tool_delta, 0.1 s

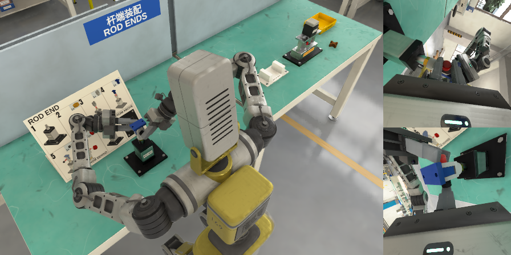R -195 902 728, -65 71 -27, 56 68 47, 0. L -243 905 784, 97 20 12, 19 -97 15, 21. Base. Camera 1100, -2 76 65, 100 2 0

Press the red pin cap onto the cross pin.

R513500500500505500500 L493500509499496500490 B500500500
